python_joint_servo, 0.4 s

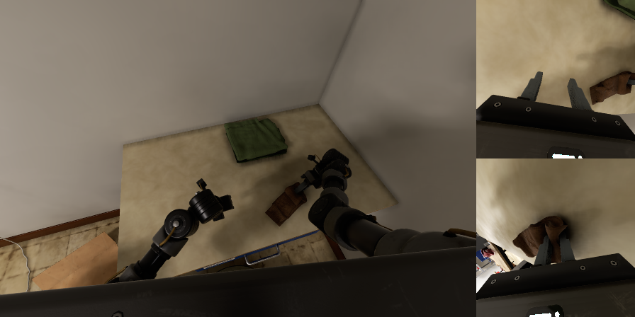R joints 29 -1 45 52 -9 -101 -45, 485 -315 821, -17 52 -84, 27 -79 -55, 16. L joints 4 6 -40 107 -18 -85 70, 404 31 911, 34 -16 -93, 14 -97 21, 51. Torso joints 944. Base. Head -5 55. Camera 122 -7 1629, 57 -5 -82, -9 -100 0
right.servo_j([0.498, -0.014, 0.783, 0.904, -0.151, -1.754, -0.793])
right.gripper.move(0.016)
left.servo_j([0.075, 0.112, -0.703, 1.864, -0.311, -1.475, 1.214])
left.gripper.move(0.051)
torso.move(0.944)
base.move(0.000, 0.000, 0.000)
head.move(-0.089, 0.961)

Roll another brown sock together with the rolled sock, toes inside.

right.servo_j([0.500, -0.010, 0.783, 0.892, -0.151, -1.748, -0.795])
right.gripper.move(0.005)
left.servo_j([0.075, 0.111, -0.703, 1.862, -0.311, -1.475, 1.213])
